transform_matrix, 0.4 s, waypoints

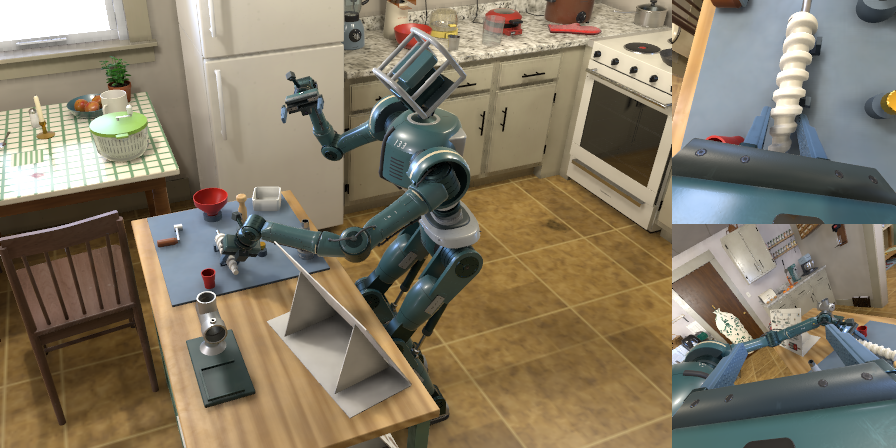R 386 -159 410, 24 97 -7, 93 -25 -28, 110. L 668 77 45, 37 -45 -81, -93 -14 -35, 36. Base. Camera 708 1770 1248, -18 -82 -54, -98 22 0
right matrix: 0.291 0.927 0.235 0.386 -0.001 -0.246 0.969 -0.159 0.957 -0.282 -0.070 0.410; gripper: 0.110
left matrix: -0.040 -0.928 0.371 0.668 -0.884 -0.140 -0.446 0.077 0.466 -0.346 -0.815 0.045; gripper: 0.036
base: 0.000 0.000 0.000

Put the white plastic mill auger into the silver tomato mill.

right matrix: 0.290 0.928 0.236 0.386 -0.002 -0.246 0.969 -0.159 0.957 -0.281 -0.070 0.411
left matrix: -0.042 -0.925 0.376 0.668 -0.882 -0.143 -0.449 0.078 0.469 -0.351 -0.810 0.201; gripper: 0.001
